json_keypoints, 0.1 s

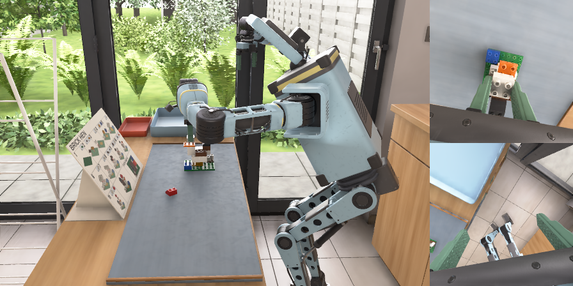R 459 -320 1110, 0 0 -100, -38 -93 0, 110. L 512 244 905, 0 0 -100, 44 -90 0, 31. Base. Camera -136 1547 1446, 36 -86 -36, -92 -38 0
{"right": {"points": [459.4, -320.5, 1230.4, 483.5, -260.3, 1110.3, 434.4, -380.7, 1110.4]}, "left": {"points": [512.4, 244.5, 1025.0, 523.0, 221.2, 905.1, 500.7, 266.6, 904.9]}, "base": [0.0, 0.0, 0.000]}

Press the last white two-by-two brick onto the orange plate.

{"right": {"points": [459.1, -320.0, 1230.3, 483.2, -259.8, 1110.2, 434.1, -380.2, 1110.3]}, "left": {"points": [514.3, 238.5, 1019.5, 523.2, 219.0, 899.6, 504.5, 256.7, 899.4]}, "base": [-0.1, 0.1, 0.000]}
